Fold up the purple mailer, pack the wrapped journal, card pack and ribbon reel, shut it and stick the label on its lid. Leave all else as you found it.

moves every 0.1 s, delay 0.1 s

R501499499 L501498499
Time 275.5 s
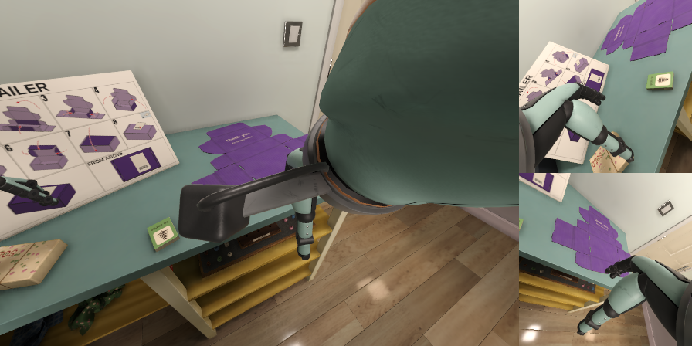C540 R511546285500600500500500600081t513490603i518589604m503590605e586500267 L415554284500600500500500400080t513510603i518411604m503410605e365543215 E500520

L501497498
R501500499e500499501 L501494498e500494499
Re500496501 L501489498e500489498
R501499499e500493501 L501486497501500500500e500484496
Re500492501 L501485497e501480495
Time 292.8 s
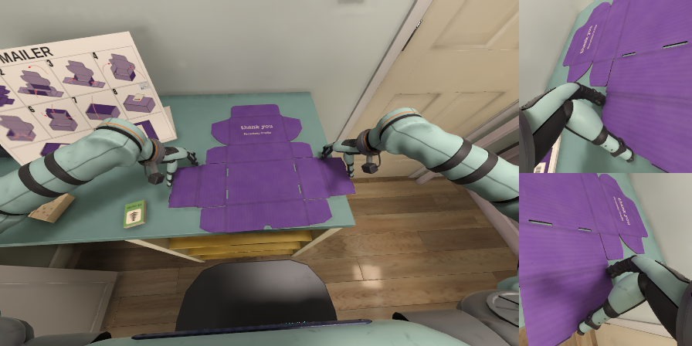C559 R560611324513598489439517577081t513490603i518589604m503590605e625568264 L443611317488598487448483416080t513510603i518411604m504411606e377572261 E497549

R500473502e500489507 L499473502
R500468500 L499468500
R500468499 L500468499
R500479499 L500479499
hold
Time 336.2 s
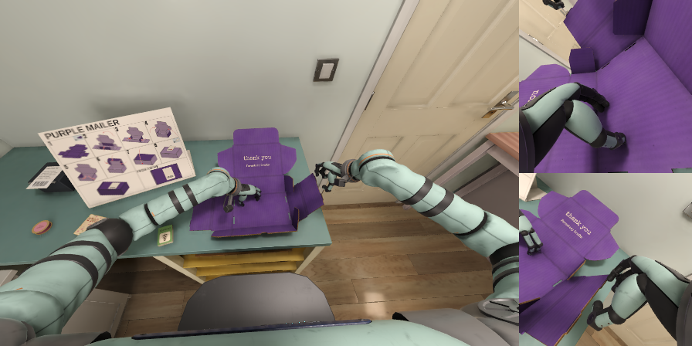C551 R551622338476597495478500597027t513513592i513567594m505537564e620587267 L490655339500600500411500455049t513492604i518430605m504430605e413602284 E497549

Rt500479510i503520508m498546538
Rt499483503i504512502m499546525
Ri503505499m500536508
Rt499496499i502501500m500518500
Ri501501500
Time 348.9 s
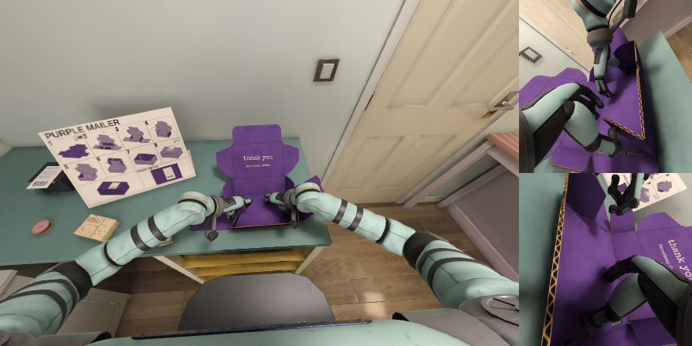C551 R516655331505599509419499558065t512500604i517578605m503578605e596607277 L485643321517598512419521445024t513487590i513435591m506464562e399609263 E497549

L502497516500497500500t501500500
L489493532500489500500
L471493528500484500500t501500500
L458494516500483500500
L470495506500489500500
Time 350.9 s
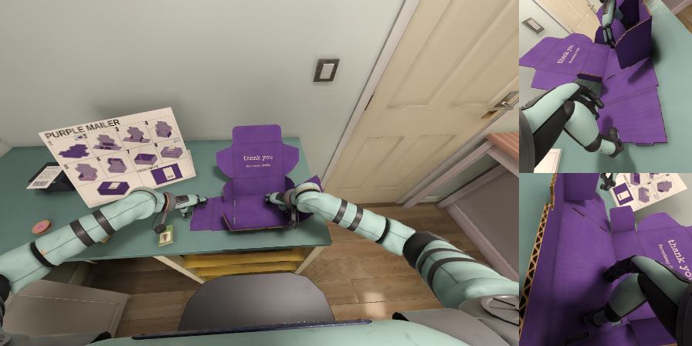C551 R516655331505599509419499558065t512500604i517578605m503578605e596607277 L439654326508600506419510442024t514487590i513435591m506464562e378592254 E497549

L501512500
L506505501
L508501501t500500501
L509501501
L508499501
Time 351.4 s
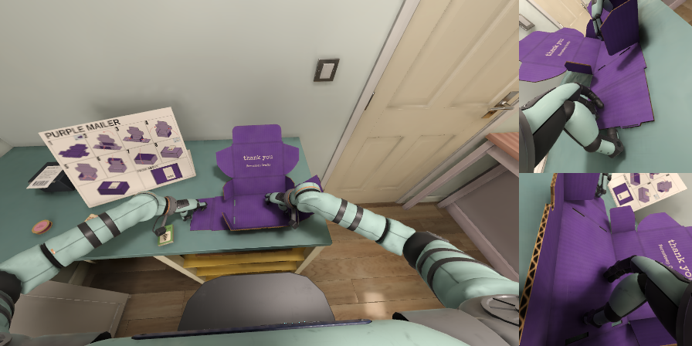C551 R516655332506599509419499558065t512500604i517578605m503578605e596607278 L439658327507600505418509443025t513487590i513435591m506464562e380594255 E497549

L507497501500500500500
L506494501t503499500
L507490501
L508486501502500498500
L509482501504500494500t505496498
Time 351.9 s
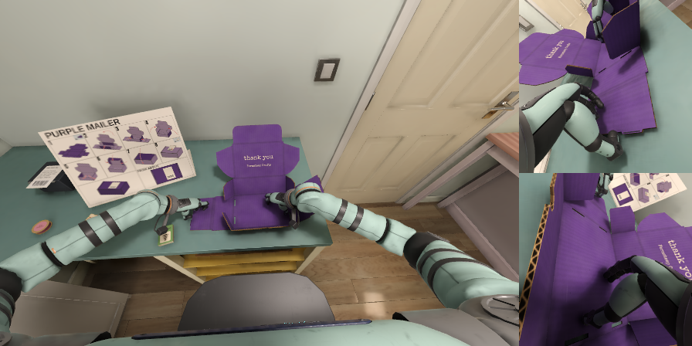C551 R517655331505599509419499558065t512500604i516577605m503578605e597607277 L441655326507600506418509444028t511490592i513435591m506464562e379592255 E497549

L511480501506499490500
L514480501507499488500t506494497
Rt502502501 L515482500507500489500t505494497
L515484501508500490500t505494497
L516486501507499490500
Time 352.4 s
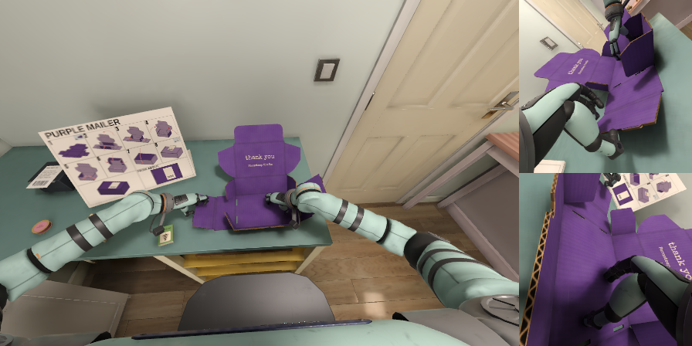C551 R517655332505599509419499558067t511498604i516577605m503578605e597607277 L446645327524596517421530446025t514487590i513435591m506464562e378592250 E497549

L517490501506499490500
L510492501504500494500
L498492500500500499500t502501500
L483505500496500506500t500502501
L467532499491500513500t498503502
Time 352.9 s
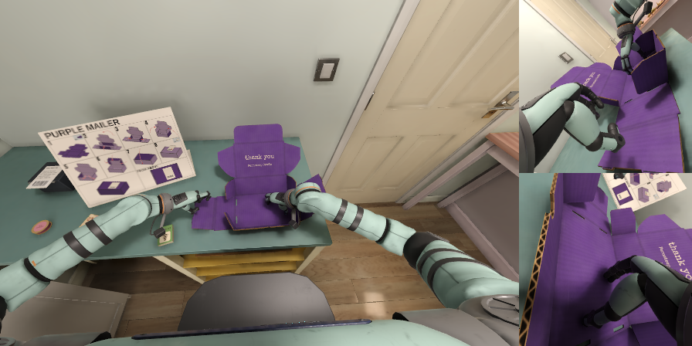C551 R516655331505599509419499558066t511499604i516577605m503578605e596607277 L447640327532592522424539447021t517483588i513435591m506464562e376592247 E497549

L469537499491500513500t497503502
L485518499495500507500t497502501
L497503500
hold
hold
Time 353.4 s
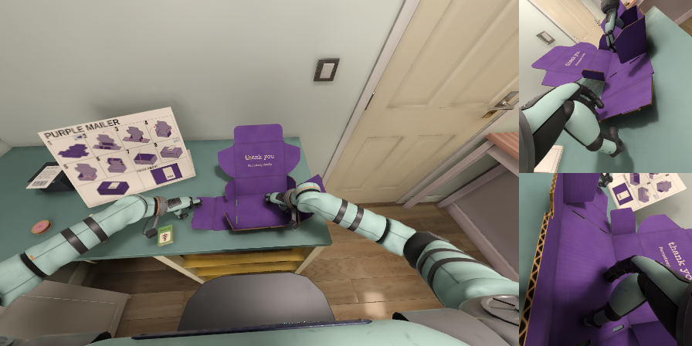C551 R516655331505599509419499558067t511499604i516577605m503578605e596607277 L437652326519597513420523445024t514486590i513435591m506464562e377592249 E497549

L509491501500499500500
L517487501
L512505501
L506524501
L509520501
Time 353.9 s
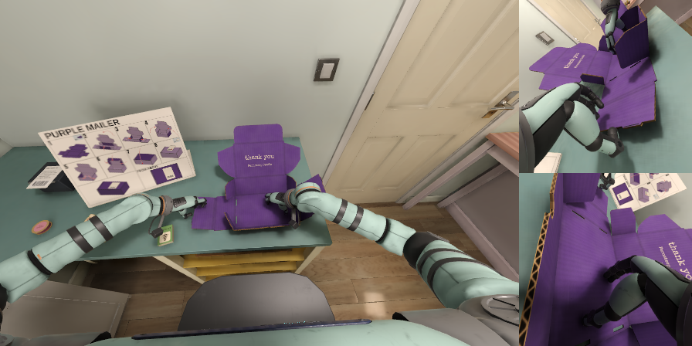C551 R516655331505599509419499558067t511499604i516577605m503578605e596607277 L442655326519597513420523444024t514487590i513435591m506464562e379594251 E497549

L513505501
L509494501
L504488501
L504485500
L506484500
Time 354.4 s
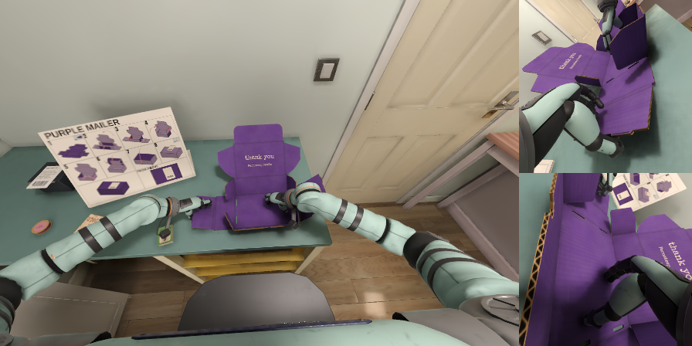C551 R516655331505599509419499558067t511499604i516577605m503578605e596607277 L446652327518597513420523444024t513487590i513435591m506464562e379594252 E497549

L509483501503500496500
L511482501506500492500
L512484501507500490500
L513487501507500490500
L514489501505500493500
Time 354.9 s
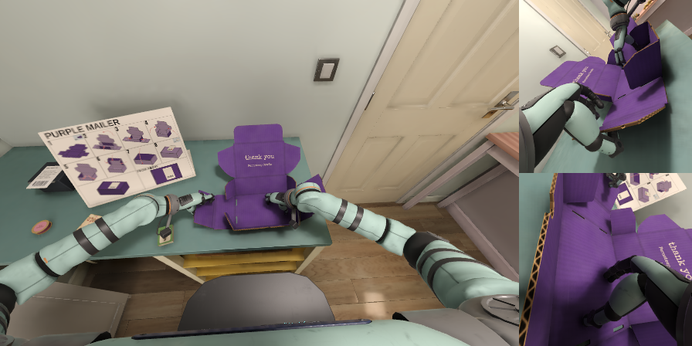C551 R517655332505599509419499558067t511499604i516577605m503578605e596607277 L452644327531592523425539447025t513487590i513435591m506464562e379596249 E497549

L515488501503499495500
L518477501502493496500e506509494
L522466501503486496500e516524484
L526466502504482496500e533541479
L528471504504481497500e550550482
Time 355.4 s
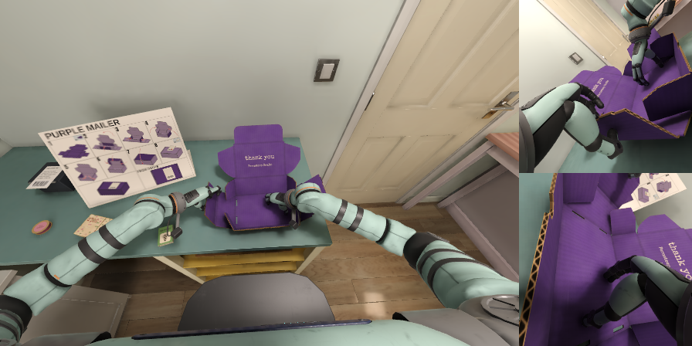C551 R517655332505599509419499558067t511498604i516577605m503578605e596607277 L463631328534588534438548438026t511488591i513435591m505463563e387607244 E497549

L532479506502482498500t503499500e560547489
L532486506500484499500e561538495
L519492505497487499500t504498500m499501499e547524496
L501497504494488497500e527512495
L474500501489490491500t505497498e496500491
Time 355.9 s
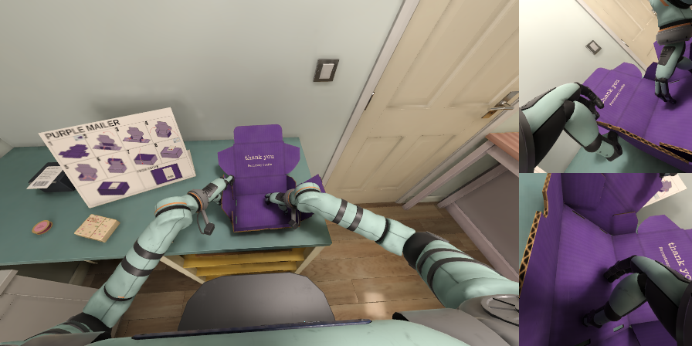C551 R516655332506599509419499558066t511499604i516578605m503578605e595607277 L473624331526588540459547422027t510489592i513435591m505463562e412623241 E497549

L450503499485491486500t506496498m500501500e471489486
L439509498484489483500
L438514498484486481500t500499499
L443520499483481480500t498501500
L452523500484478481500
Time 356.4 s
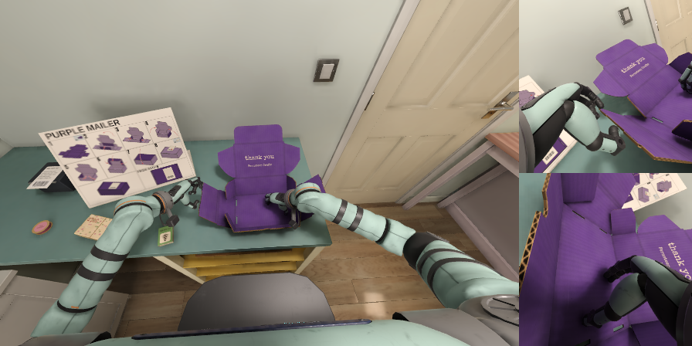C551 R517655332506599509419499558066t511499604i516577605m503578605e596607277 L443630329548585522494529404024t515486590i513435591m505464562e397616230 E497549

L472515500491485488500
L492505500497495496500
hold
hold
hold
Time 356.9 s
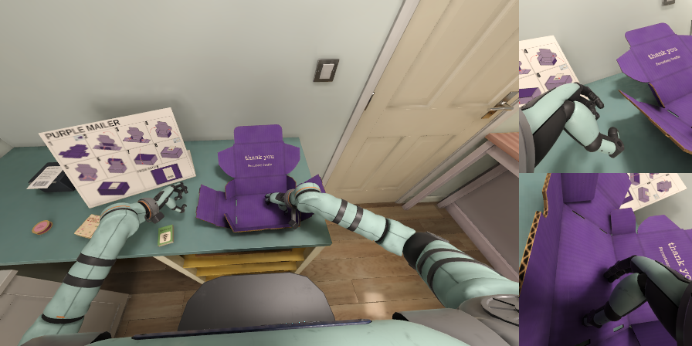C551 R516655332506599509419499558066t511499604i516578605m503578605e596607277 L436634329555581522509520403025t514487590i513435591m505464562e397616226 E497549

hold
L505502503494492491500
L511506505488484483500
L516509505487482481500e536520501
L521512505487482482500e541520502
L530519505488484488500
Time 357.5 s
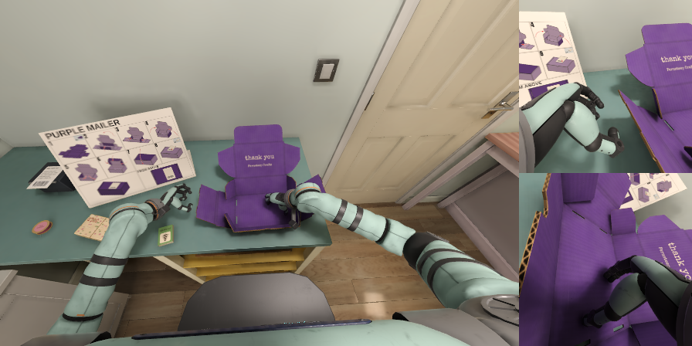C551 R516655332506599509419499558066t511499604i516577605m503578605e596607277 L442637331568570523533499406025t514487590i513435591m505464562e412624227 E497549

L537523505490487495500
L541523504493492499500e531507505
L540521504497496502500t501500500e511502507
L528509503501502508500e502501509
L517497501503508514500
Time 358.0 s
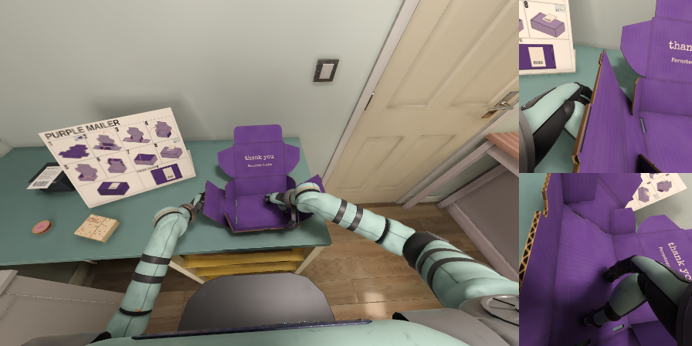C551 R516655332506599509419499558066t511499604i516578605m503578605e596607277 L462649333567569526548486414024t514487590i513435591m505464562e425628231 E497549

L520487501506511520500e499499513
L529483502509513524500e497498519
L533486502508514525500e502499522
L532492501506513524500e509500522
L530499501504512519500t501502501e508499519
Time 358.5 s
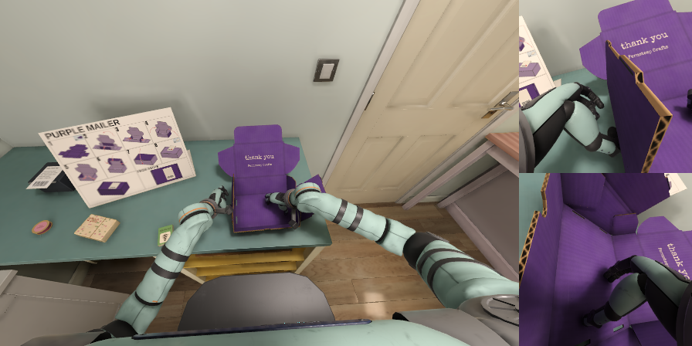C551 R516655332506599509419499558066t511499604i516577605m503578605e596607277 L475644333539589524527514405023t513486590i513435591m505464562e426627241 E497549

L528504500503511512500e502497518
L519504500501507505500e499498512
L510503500500502501500t505504501e501500505
Lt507504501e503500500
L501500499500500498500t508505501
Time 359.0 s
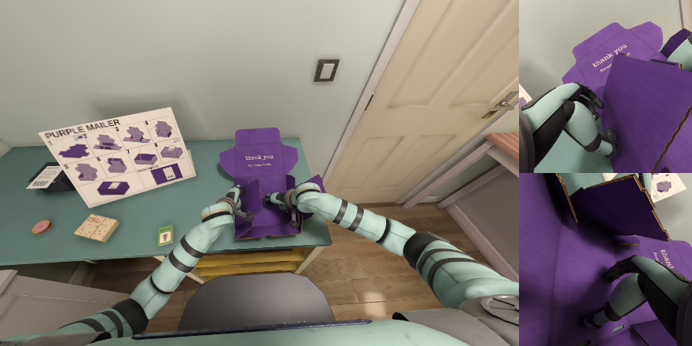C551 R517655332505599509419499558067t511498604i516577605m503578605e596607277 L484645334527593524511521403022t508484590i513435591m505464562e427626246 E497549

L484496498500501493500t509505501
L466494497500501488500t509505501
L456498496498502484500
L453500496494503484500t503502500e445480491
L453485498492502494500t497499500e448473504
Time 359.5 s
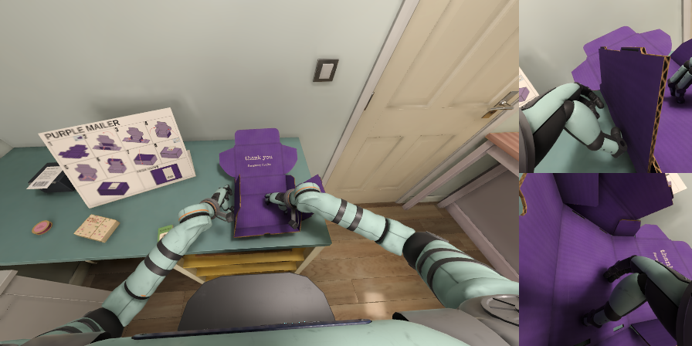C551 R516655332506599509419499558066t511499604i516578605m503578605e596607277 L469644332545587521512517402027t518489591i513435591m505464562e406621241 E497549

L456467499490503507500t495497499
L474451499490509518500
L492445500490513523500
L499463501494509516500
L500487501498504506500
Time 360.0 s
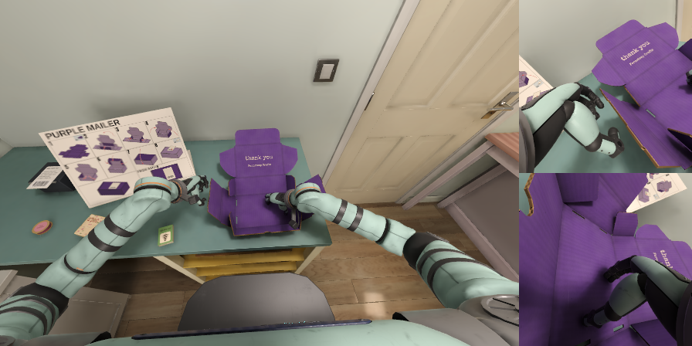C551 R516655332505599509419499558067t511499604i516577605m503578605e596607277 L454623330526596501497501400025t514487590i513435591m505464562e390603259 E497549

hold
hold
hold
Lt501502504i500497505m500500504
Lt501507509i500489511m500498517
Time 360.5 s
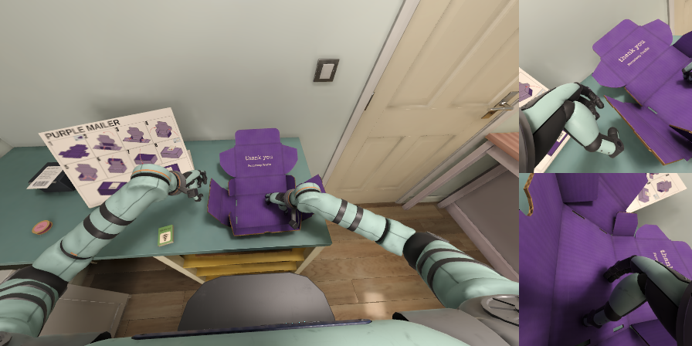C551 R516655332505599509419499558067t511499604i516577605m503578605e596607277 L454622330524597499495500400024t513487590i513435591m505464562e390603260 E497549

Lt500515513i502481512m499481535
Lt499520510i503480508m498453538
Lt500517505i505488503m499454526
Lt499510500m500463509
Li502499500m500482500
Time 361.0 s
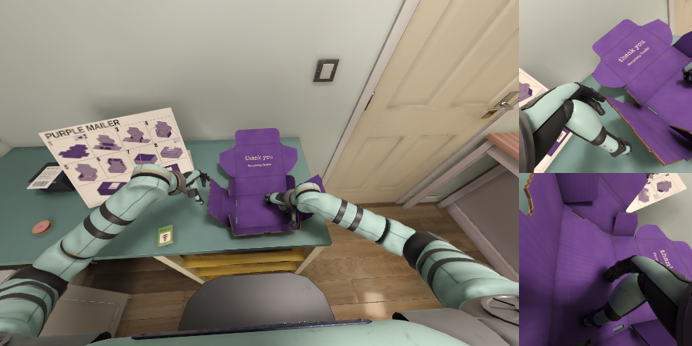C551 R516655332505599509419499558067t511499604i516577605m503578605e596607277 L454622330524597499495500400079t514508604i517411604m503422606e390603260 E497549

hold
L500498500
L508493494497504503500m500499500
L519486486493510507500
L525481483491513509500
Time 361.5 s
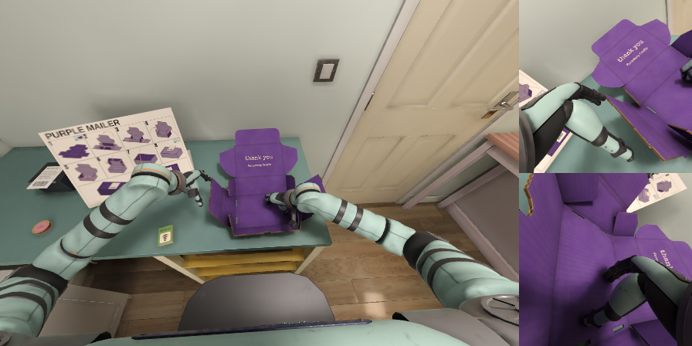C551 R517655332506599509419499558067t511499604i516577605m503578605e596607277 L456620328521598495490497401080t513510603i518412605m503410605e390600265 E497549

L527481482490513510500
L531488480492512509500
L537497479494510508500
L540508479496507506500
L541516481499505504500e534512516
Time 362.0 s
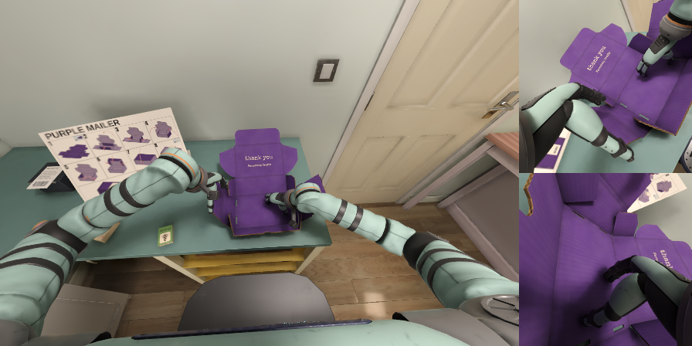C551 R516655332505599509419499558067t511499604i516577605m503578605e596607277 L473615316501598479472480406080t513510603i518412605m503410605e401593284 E497549

L541520482500503503500e537518510
L541521483501503503500e537517507
L537525484503503501500
L531531486504502500500
L520537490507501499500
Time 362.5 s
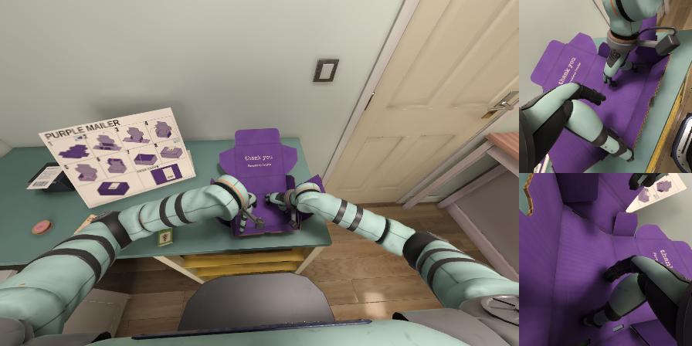C551 R516655331505599509419499558067t511499604i516578605m503578605e595607277 L494629307494598482467481408080t513510603i518412605m503410605e419604285 E497549

L509543494510500497500e496518479
L502541499508500496500e490511484
L498533503e492505491
L498519508
L498505514499500500500
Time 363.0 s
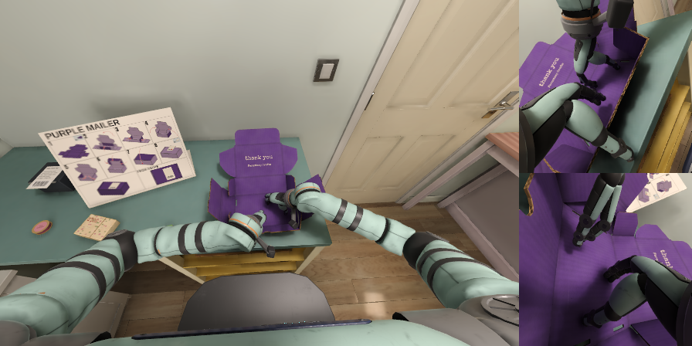C551 R516655332506599509419499558066t511499604i516578605m503578605e596607277 L499649306497600493466492406080t513510603i518412605m503410605e418609279 E497549

L498497516497500501500
L498493516496500501500
L497492516496500501500
L497494517495500502500
L498496517494500502500
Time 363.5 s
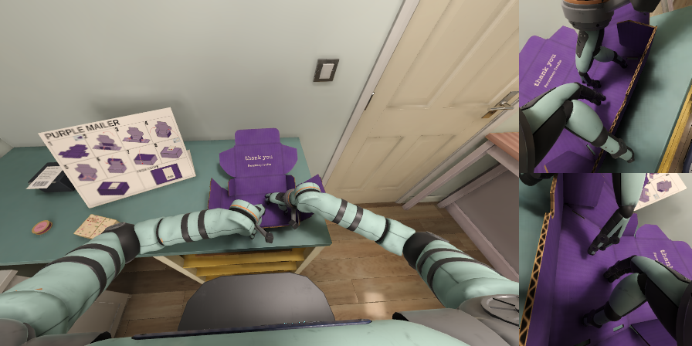C551 R516655332506599509419499558066t511499604i516578605m503578605e596607277 L498647314495599487466486407080t513511603i518412605m503410605e419605284 E497549

L498498517495500502500t499499500
L498501512492500503500
L498503505487500505500
L498504500484500506500
L498504498484500505500
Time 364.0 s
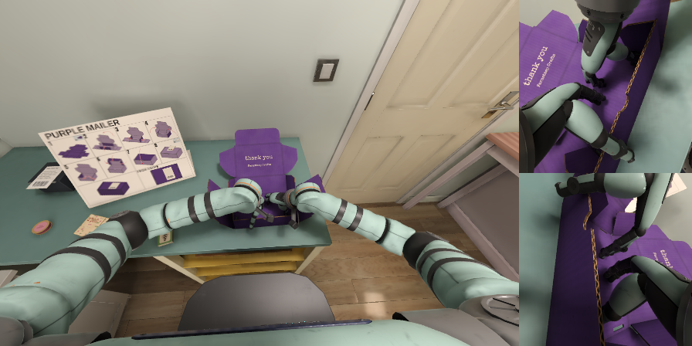C551 R516655332506599509419499558066t511499604i516578605m503578605e596607277 L496648319488594469468466411080t513511603i518412605m503410605e424600290 E497549

L498505497486500504500t499498501
L499507497489500504500
L499508497t498497500
L498508497497500501500
Lt500496501
